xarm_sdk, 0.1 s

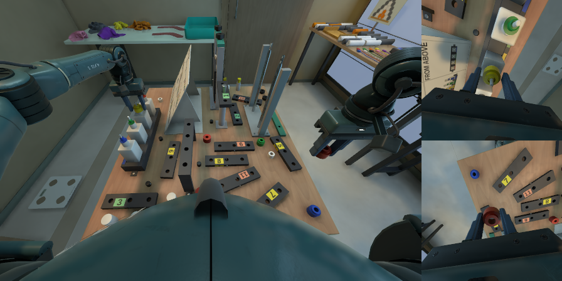R 336 -300 231, 1 0 -100, -1 100 0, 35. L 628 322 149, 0 0 -100, -14 99 0, 46. Base. Head 0 50. Camera 106 0 547, 64 0 -77, 0 -100 0
right.set_servo_cartesian([335.5, -300.0, 230.6, 179.7, 0.3, -179.6])
right.set_gripper_position(270)
left.set_servo_cartesian([628.2, 321.8, 149.2, -179.9, 0.1, -172.0])
left.set_gripper_position(355)
base.move(0.0, 0.0, 0.0)
head.move(0.0, 50.0)

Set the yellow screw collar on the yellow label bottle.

right.set_servo_cartesian([335.5, -299.9, 230.5, 179.7, 0.3, -179.6])
right.set_gripper_position(0)
left.set_servo_cartesian([628.2, 321.9, 149.2, -179.4, -0.1, -161.0])
base.move(-0.1, 0.2, 0.0)
head.move(0.1, 49.9)
